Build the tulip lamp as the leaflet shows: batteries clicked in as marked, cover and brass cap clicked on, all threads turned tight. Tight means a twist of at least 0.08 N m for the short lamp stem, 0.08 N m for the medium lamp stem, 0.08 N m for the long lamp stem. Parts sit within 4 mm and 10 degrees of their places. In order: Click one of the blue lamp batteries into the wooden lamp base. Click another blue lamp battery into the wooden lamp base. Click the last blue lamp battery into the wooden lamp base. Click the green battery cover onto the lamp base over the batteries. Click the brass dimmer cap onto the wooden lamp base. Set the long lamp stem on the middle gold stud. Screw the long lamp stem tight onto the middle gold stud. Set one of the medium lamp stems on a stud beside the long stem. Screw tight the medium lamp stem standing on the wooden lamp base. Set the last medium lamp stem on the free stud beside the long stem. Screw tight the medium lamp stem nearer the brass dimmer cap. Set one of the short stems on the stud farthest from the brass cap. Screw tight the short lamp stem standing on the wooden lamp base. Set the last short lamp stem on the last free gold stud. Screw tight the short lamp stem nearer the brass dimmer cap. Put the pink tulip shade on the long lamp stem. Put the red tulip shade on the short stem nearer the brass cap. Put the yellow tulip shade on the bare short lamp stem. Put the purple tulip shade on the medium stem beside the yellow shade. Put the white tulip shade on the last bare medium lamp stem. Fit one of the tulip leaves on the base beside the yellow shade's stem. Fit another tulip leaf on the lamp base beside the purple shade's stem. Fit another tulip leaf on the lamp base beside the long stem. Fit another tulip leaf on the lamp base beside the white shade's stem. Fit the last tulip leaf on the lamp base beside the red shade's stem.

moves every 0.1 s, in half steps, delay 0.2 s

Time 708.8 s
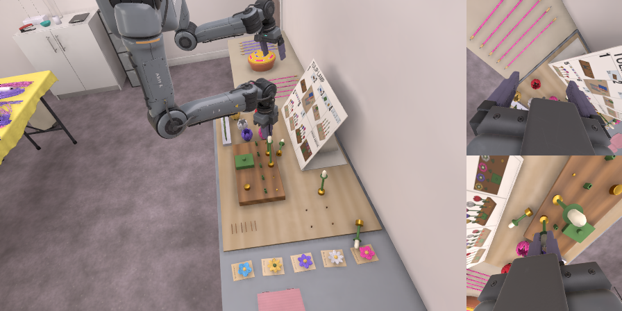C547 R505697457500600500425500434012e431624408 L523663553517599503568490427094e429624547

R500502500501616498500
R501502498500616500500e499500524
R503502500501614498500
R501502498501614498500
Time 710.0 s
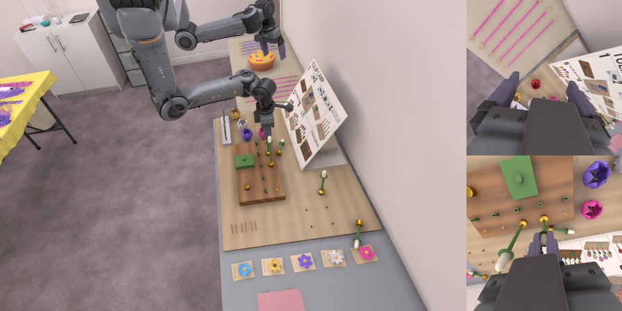C547 R505697457500600500495500600013e430623427 L523663553517599503568490427094e429623547

R500500500500568500500e502496524
R500500500499550502500
hold
R500500500500504500500
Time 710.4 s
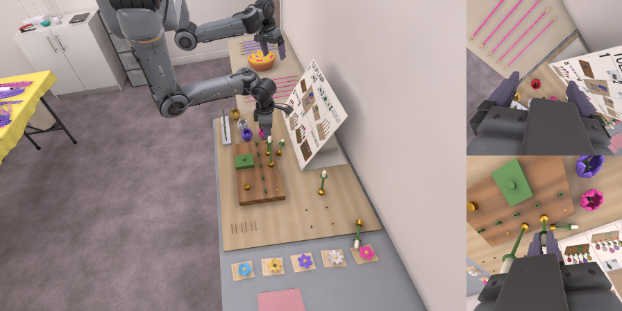C547 R505697457500600500524500597013e431622430 L523663553517599503568490427094e429624547

hold
hold
R500500500500502500517
hold
hold
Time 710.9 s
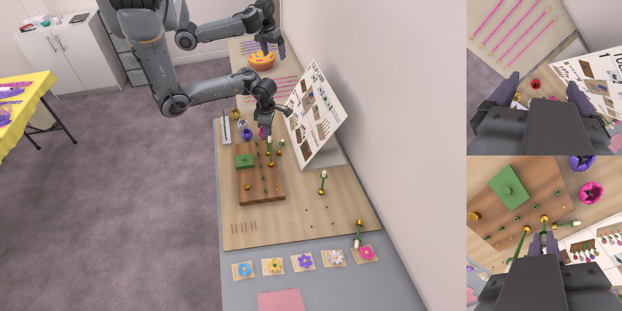C547 R505697457500600500527500596012e431622430 L523663553517599503568490427094e429624547

hold
R500500500500496500500
R500492500500474500500e501502488
R500482500500446500500
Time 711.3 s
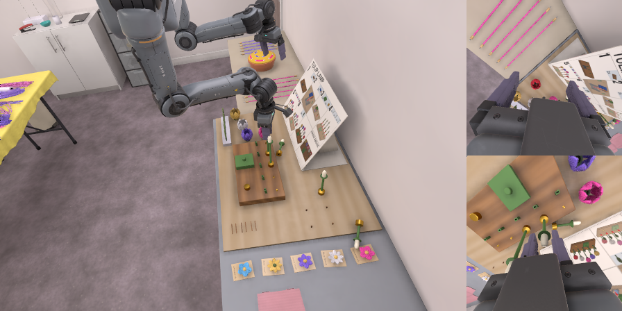C547 R505697457500600500528500596029e431622430 L523663553517599503568490427094e429624547

R501474498500422500500
R500470497500406500500
R498466499500398500500
R499460502500404500500
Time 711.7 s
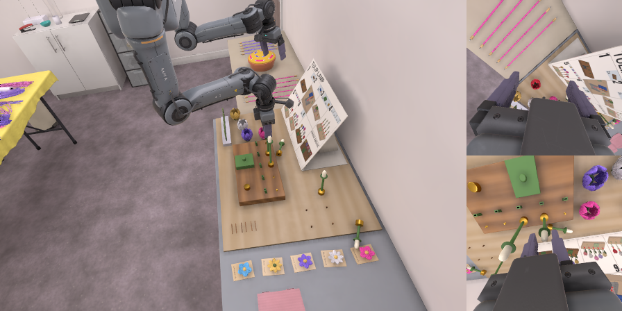C547 R505692457501600500471500596029e434624418 L523663553517599503568490427094e429623547

R502438501504440495500
R504412501509480489500
R503404502508498486500e522490429
R503412502508502486500e527488435
